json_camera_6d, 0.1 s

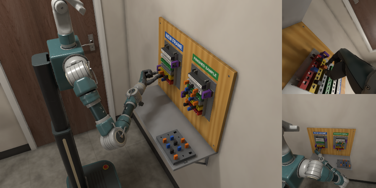R 99 -121 1538, 90 -42 15, -39 -57 72, 7, tips 15 31 124, 15 60 126, 6 45 64, -10 43 57, -22 41 52. Base. Camera 1974, -3 -79 -62
{"arm": {"position": [0.099, -0.121, 1.538], "rotation": [0.214, 0.704, 0.677, -0.390, -0.574, 0.720], "gripper": 0.007, "thumb": [0.015, 0.031, 0.124], "index": [0.015, 0.060, 0.126], "middle": [0.006, 0.045, 0.064], "ring": [-0.010, 0.043, 0.057], "little": [-0.022, 0.041, 0.052]}, "base": [0.000, 0.000, 0.000]}

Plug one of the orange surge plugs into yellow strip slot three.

{"arm": {"position": [0.095, -0.116, 1.533], "rotation": [0.129, 0.749, 0.650, -0.332, -0.585, 0.740], "gripper": 0.011, "thumb": [0.015, 0.028, 0.124], "index": [0.014, 0.064, 0.125], "middle": [0.006, 0.044, 0.071], "ring": [-0.010, 0.041, 0.064], "little": [-0.022, 0.039, 0.056]}, "base": [0.000, 0.000, 0.000]}
